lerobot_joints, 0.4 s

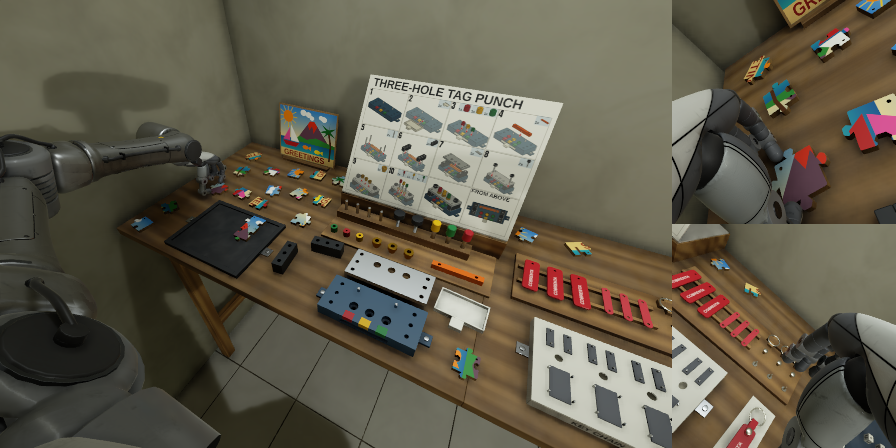R joints 49 116 -53 118 -79 42 -165, 479 -427 1049, 0 0 -100, 99 14 0, 104, tips 9 -10 133, 25 112 135, 7 113 135, -11 113 131. L joints 42 83 -59 69 93 -34 6, 633 728 847, 0 0 -100, -99 -17 0, 26, tips 15 -21 122, 17 -80 124, 7 -47 80, -11 -44 71. Torso joints 678. Base. Head 28 42. Camera 128 40 1384, 66 35 -67, 47 -88 0
{"right_j1.pos": 49.3, "right_j2.pos": 115.9, "right_j3.pos": -53.3, "right_j4.pos": 117.6, "right_j5.pos": -79.5, "right_j6.pos": 41.9, "right_j7.pos": -165.2, "right_grip.pos": 100, "right_thumb_x.pos": 8.8, "right_thumb_y.pos": -10.0, "right_thumb_z.pos": 133.1, "right_index_x.pos": 24.9, "right_index_y.pos": 112.3, "right_index_z.pos": 134.9, "right_middle_x.pos": 6.5, "right_middle_y.pos": 112.7, "right_middle_z.pos": 135.3, "right_ring_x.pos": -11.4, "right_ring_y.pos": 113.1, "right_ring_z.pos": 131.3, "left_j1.pos": 41.9, "left_j2.pos": 83.0, "left_j3.pos": -59.4, "left_j4.pos": 68.9, "left_j5.pos": 92.7, "left_j6.pos": -34.3, "left_j7.pos": 5.8, "left_grip.pos": 25, "left_thumb_x.pos": 14.9, "left_thumb_y.pos": -21.2, "left_thumb_z.pos": 122.3, "left_index_x.pos": 16.8, "left_index_y.pos": -79.7, "left_index_z.pos": 123.7, "left_middle_x.pos": 6.7, "left_middle_y.pos": -46.8, "left_middle_z.pos": 79.7, "left_ring_x.pos": -10.7, "left_ring_y.pos": -43.8, "left_ring_z.pos": 70.9, "t1.pos": 678.0, "forward.pos": 0.0, "left.pos": 0.0, "turn_left.pos": 0.0, "pan.pos": 27.7, "tilt.pos": 41.8}

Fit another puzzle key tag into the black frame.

{"right_j1.pos": 49.3, "right_j2.pos": 115.9, "right_j3.pos": -53.3, "right_j4.pos": 117.6, "right_j5.pos": -79.5, "right_j6.pos": 41.9, "right_j7.pos": -165.2, "right_grip.pos": 100, "right_thumb_x.pos": 8.8, "right_thumb_y.pos": -9.9, "right_thumb_z.pos": 133.1, "right_index_x.pos": 24.9, "right_index_y.pos": 112.2, "right_index_z.pos": 134.9, "right_middle_x.pos": 6.5, "right_middle_y.pos": 112.7, "right_middle_z.pos": 135.4, "right_ring_x.pos": -11.4, "right_ring_y.pos": 113.0, "right_ring_z.pos": 131.4, "left_j1.pos": 41.9, "left_j2.pos": 83.0, "left_j3.pos": -59.4, "left_j4.pos": 68.9, "left_j5.pos": 92.7, "left_j6.pos": -34.3, "left_j7.pos": 5.8, "left_grip.pos": 20, "left_thumb_x.pos": 15.2, "left_thumb_y.pos": -24.7, "left_thumb_z.pos": 121.8, "left_index_x.pos": 17.2, "left_index_y.pos": -73.5, "left_index_z.pos": 123.0, "left_middle_x.pos": 6.7, "left_middle_y.pos": -47.1, "left_middle_z.pos": 79.3, "left_ring_x.pos": -10.8, "left_ring_y.pos": -44.0, "left_ring_z.pos": 70.7, "t1.pos": 678.0, "forward.pos": 0.0, "left.pos": 0.1, "turn_left.pos": 0.0, "pan.pos": 27.7, "tilt.pos": 41.8}
